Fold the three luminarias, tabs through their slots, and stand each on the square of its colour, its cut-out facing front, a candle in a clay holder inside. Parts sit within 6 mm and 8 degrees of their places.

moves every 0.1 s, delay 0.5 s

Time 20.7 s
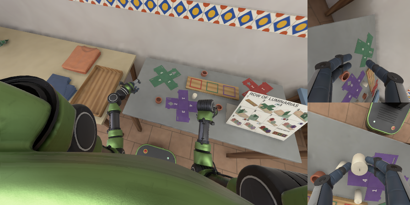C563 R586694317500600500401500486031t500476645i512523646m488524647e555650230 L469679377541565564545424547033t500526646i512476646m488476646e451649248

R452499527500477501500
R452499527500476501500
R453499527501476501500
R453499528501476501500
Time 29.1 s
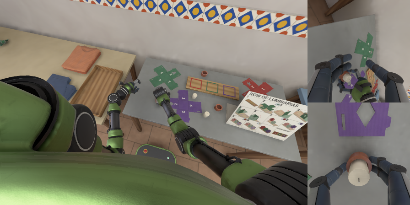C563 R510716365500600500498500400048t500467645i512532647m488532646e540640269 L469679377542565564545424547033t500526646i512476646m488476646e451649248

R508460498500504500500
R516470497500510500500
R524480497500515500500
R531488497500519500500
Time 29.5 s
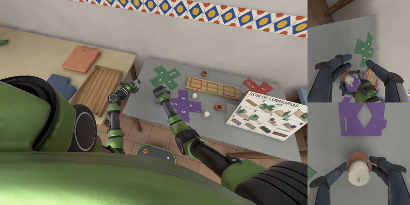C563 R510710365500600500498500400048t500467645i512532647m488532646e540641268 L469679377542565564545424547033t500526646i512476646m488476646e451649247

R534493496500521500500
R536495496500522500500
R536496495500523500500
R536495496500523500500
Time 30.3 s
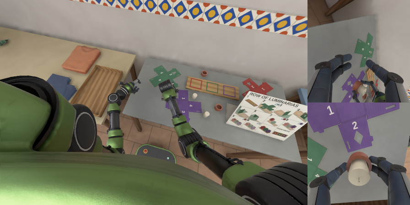C563 R525695364499600500467500406048t500467645i512532647m488532646e544643264 L469679377542565564545424547033t500526646i512476646m488476646e451649247

R537496495500522500500
R537496494499522500500
R538496494499523500500
R536496494500521499500
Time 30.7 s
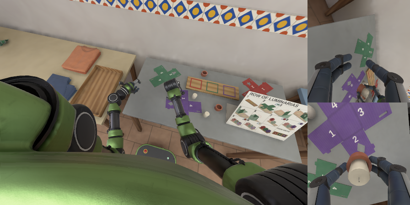C563 R538694363500600501440500420048t500467645i512532647m488532646e547643264 L469679377542565564545424547033t500526646i512476646m488476646e451649247

R533496494500519499500
R527496495500515499500
R520497496500511500500
R512498497500507500500
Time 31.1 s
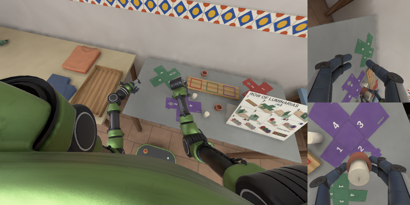C563 R551693361499600500421500438048t500467645i512532647m488532646e550643265 L469679377542565564545424547033t500526646i512476646m488476646e451649247

hold
hold
hold
hold
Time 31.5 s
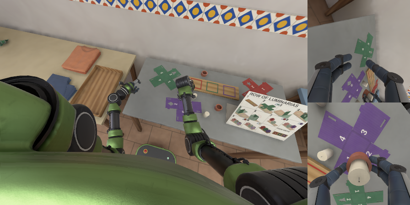C563 R560692360500600500411500455048t500467645i512532647m488532646e552643265 L469679377542565564545424547033t500526646i512476646m488476646e451649247

R501506497
R502514495
R504524492
R505531490
R505533490
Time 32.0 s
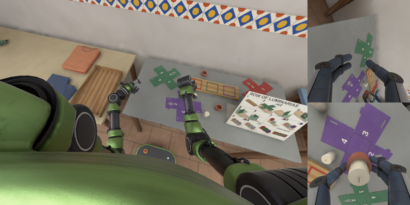C563 R562692359500600500409500458048t500467645i512532647m488532646e553643266 L469679377542565564545424547033t500526646i512476646m488476646e451649247

R504531491
R503527495
R501524496
R500521498
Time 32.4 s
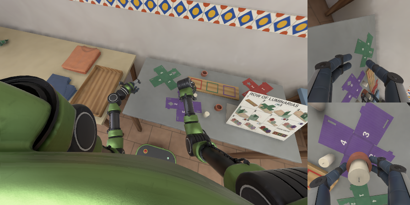C563 R563697358500600500409500458048t500467645i512532647m488532646e553643264 L469679377542565564545424547033t500526646i512476646m488476646e451649247

R500519498
R500515499
R500511499
R500506500
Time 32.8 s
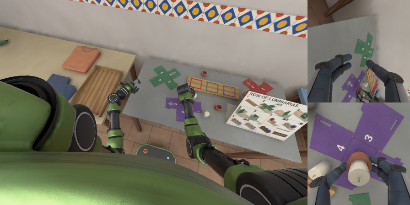C563 R564709356500600500409500458048t500467645i512532647m488532646e553644262 L469679377542565564545424547033t500526646i512476646m488476646e451649248

hold
R500500499
Ri500492498
hold
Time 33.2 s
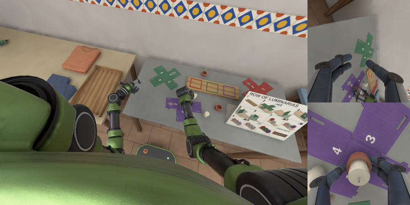C563 R564714355500600500409500458048t500467645i512532647m488532646e553644262 L469679377542565564545424547033t500526646i512476646m488476646e451649247

hold
Rt500506500i500497500m500495500
Rt500489502i500512501m500514502
Rt500462500i500537499m500539499
Rt500440487i500562487m500563485
Rt500448485i500558482m500555482
Rt500468484i500532486m500534483
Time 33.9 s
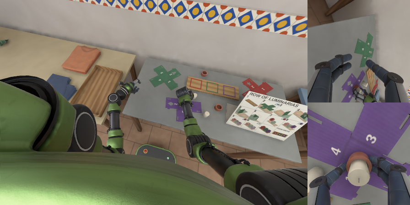C563 R564716356500600500409500458048t500467645i512532646m488532646e553644263 L469679377542565564545424547033t500526646i512476646m488476646e451649248

Rt500483488i500517489m500516490
Rt500490492m500506495
hold
R500500499500498500500t500510507i500490506m500490505
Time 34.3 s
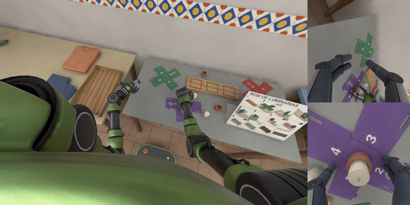C563 R564716356500600500409500458126t500415639i512585640m488587639e553644263 L469679377542565564545424547033t500526646i512476646m488476646e451649248

R498500498500496500500t500513509i500487507m500487507
R495501497500493500500t500512508m500487508
R492501497500490500500t500508505i500492505m500495504
R492502496500489500500t500504503i500496503m500496503
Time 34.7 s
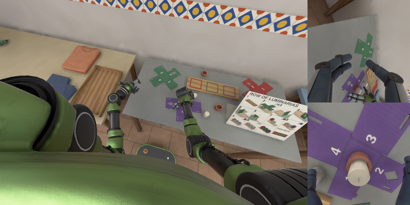C563 R564716356500600500409500458126t500397627i512602629m488601629e553644263 L469679377542565564545424547033t500526646i512476646m488476646e451649248

R493503497500490500500t500502501i500500501m500499500
R495504497500493500500t500505503i500497502m500496502
R498507499t500501501i500499501m500498501
R499510499t500504502i500495502m500496502
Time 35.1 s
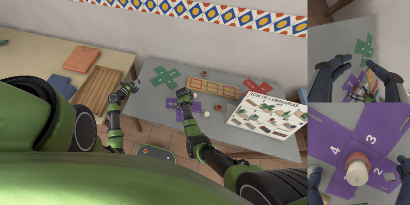C563 R563716355500600500412500453126t500410636i512589636m488589637e553644262 L469679377542565564545424547033t500526646i512476646m488476646e451649247

R500511499t500507503i500493503m500494503
R500509499t500498499i500501500m500501500
R500505499i500503499
R497504497500498501500t500497499i500502499
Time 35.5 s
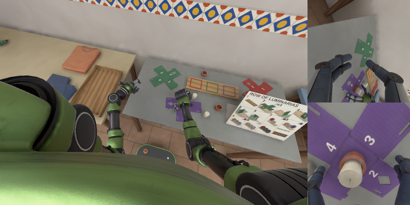C563 R561718355500600500418500443126t500415639i512586639m488586639e553645260 L469679377542565564545424547033t500526646i512476646m488476646e451649248

R493503494500495500500t500501500m500501500
R486502489500492500500
R479502485500488500500t500502501i500499501
R474502482500485500500t500505503i500497502m500497501
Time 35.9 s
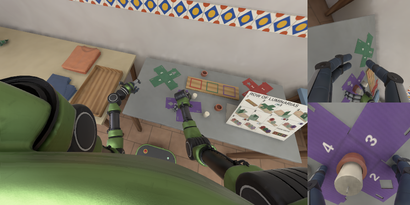C563 R561720355500600500418500443126t500415639i512585640m488585639e553645261 L469679377542565564545424547033t500526646i512476646m488476646e451649248

R472502480500484500500t500506504i500496503m500496502
R473502481500484500500i500496502
R476503483500483500500
R481503485500482500500t500505503i500497502m500497502
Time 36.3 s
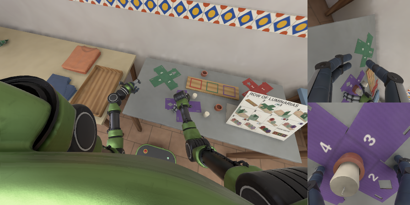C563 R557721353500600500422500437126t500413638i512585639m488587639e552646257 L469679377542565564545424547033t500526646i512476646m488476646e451649248

R488504488500480500500t500504502i500498501m500498501
R493504490500478500500t500502501i500499501m500499500
R495504491500477500500
R496504491500477500500t500499500i500501500m500502499
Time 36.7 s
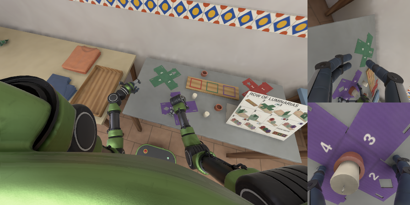C563 R549720348500600500434500425126t500415640i512583641m488584640e552647252 L469679377542565564545424547033t500526646i512476646m488476646e451649248

R497504492500479500500
R498503493500482500500m500501500
R499503495501486500500t500502501i500498501
R499503496501490500500
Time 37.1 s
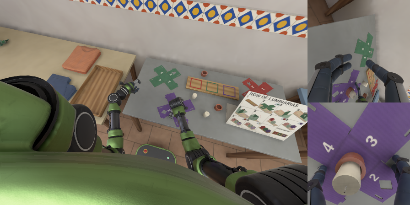C563 R545720345500600500452500412126t500416640i512583641m488583641e552649247 L469679377542565564545424547033t500526646i512476646m488476646e451649248

hold
R501499497500499500500
R502492498500503500500t500500499i500500499m500501500
R503488499500506500500
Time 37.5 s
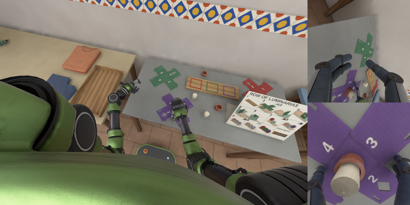C563 R543720343500600500475500403126t500413639i512585640m488585640e553649242 L469679377542565564545424547033t500526646i512476646m488476646e451649248

R502487500500509500500t500496497i500504497m500503498
R501490500500512500500t500494496i500506496m500505496
R500494501500516500500t500494496i500506496m500505496
R500497501500521500500
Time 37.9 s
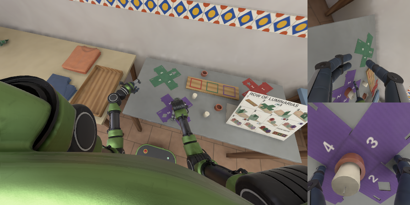C563 R543720343500600500478500402126t500414639i512585640m488585640e553649242 L469679377542565564545424547033t500526646i512476646m488476646e451649248

R500499501500525500500
R500499501500528500500m500501499
R501500501500531500500
R501500501500532500500
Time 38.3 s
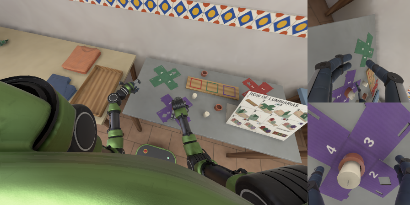C563 R544716343500600500465500406126t500409635i512589637m488590637e553649242 L469679377542565564545424547033t500526646i512476646m488476646e451649248

R500499501500533500500
R500499501500533499500
R500499502500533499500
R501500501500532500500
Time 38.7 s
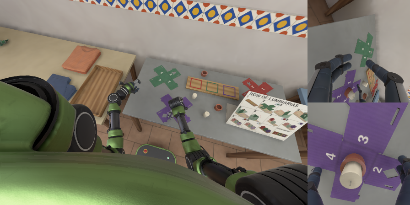C563 R544716344499600500438500422126t500408634i512591635m488591635e552649246 L469679377542565564545424547033t500526646i512476646m488476646e451649248

R500499501500532500500
R500499501500532500500
R500499501499533500500
R501499501499531500500
